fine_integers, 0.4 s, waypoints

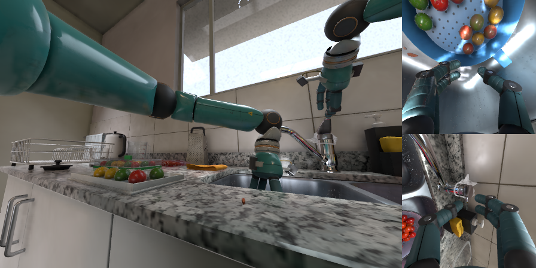R 717 -111 372, 82 0 -57, 57 -1 82, 21, tips 0 -20 145, 12 19 147, -12 19 147. L 532 74 86, -16 7 -98, -82 -56 9, 31, tips 0 25 146, 12 -23 147, -12 -24 147. Base. Head 29 -9. Camera 165 41 228, 86 48 15, 49 -87 0
71740,-11083,37243,16472,16285,8663,2145,0,-1994,14517,1152,1861,14670,-1151,1861,14670,53163,7412,8634,27522,-14679,-2766,3117,0,2469,14571,1151,-2335,14651,-1152,-2381,14661,0,0,0,5071,-1554

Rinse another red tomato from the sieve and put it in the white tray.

71757,-11082,37240,16473,16284,8665,2175,0,-1964,14516,1151,1827,14629,-1152,1827,14629,53335,7134,8381,27545,-14651,-2722,3118,0,2504,14568,1151,-2352,14649,-1152,-2412,14655,3,-4,0,5071,-1554
